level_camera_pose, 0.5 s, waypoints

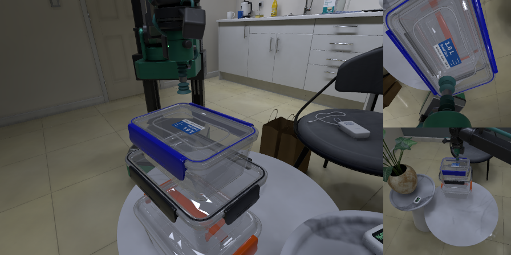R -20 111 360, 0 100 0, -89 0 -46, 40. Camera 491, -3 44 90, 100 6 0
R495528340500600500411500454040

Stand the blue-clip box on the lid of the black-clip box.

R493520352500600500411500454040
